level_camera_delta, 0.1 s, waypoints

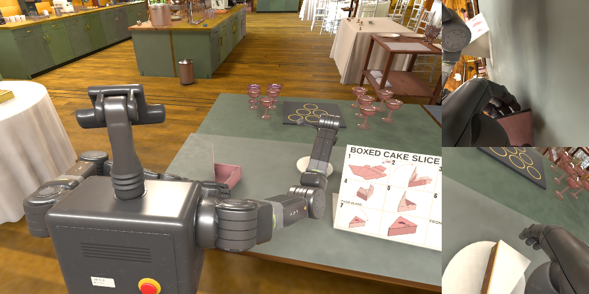R 396 654 943, -4 100 0, 47 2 88, 96, tips 15 -23 117, 21 115 118, 4 115 120, -12 114 118, -28 112 97. L -35 707 756, 32 63 71, -91 0 41, 47, tips 15 -16 125, 21 -77 125, 4 -78 125, -13 -78 121, -28 -80 109. Base. Camera 1508, -2 54 84, 100 3 0

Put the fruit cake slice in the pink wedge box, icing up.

R498500500t500504503i500497503m500497502r500499501l500498502 L499500499500500501501t500500499i500500500m500500500r500500500l500500500 B500500500
